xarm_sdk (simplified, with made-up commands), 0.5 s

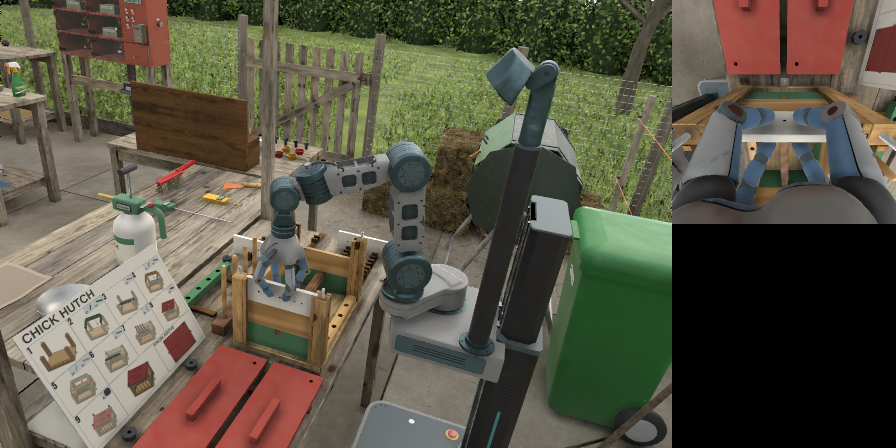R 436 270 216, 0 0 -100, 71 -71 0, 41, tips 0 -30 158, 30 0 157, 0 30 158, -30 0 157. Base. Camera 4 1245 950, 26 -85 -45, -94 -33 8
arm.set_servo_cartesian([436.1, 269.7, 216.3, -179.8, 0.1, 45.0])
arm.set_gripper_position(217)
arm.move_thumb(0.0, -30.0, 157.5)
arm.move_index(29.9, 0.0, 157.3)
arm.move_middle(0.0, 30.0, 157.7)
arm.move_ring(-29.8, 0.0, 157.0)
base.move(0.0, 0.0, 0.0)

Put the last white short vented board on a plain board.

arm.set_servo_cartesian([430.7, 200.4, 270.6, -179.8, 0.1, 45.0])
arm.move_thumb(0.0, -29.8, 157.8)
arm.move_index(29.7, 0.0, 157.6)
arm.move_middle(0.0, 29.7, 158.0)
arm.move_ring(-29.1, 0.0, 157.8)
base.move(0.1, 0.0, 0.0)
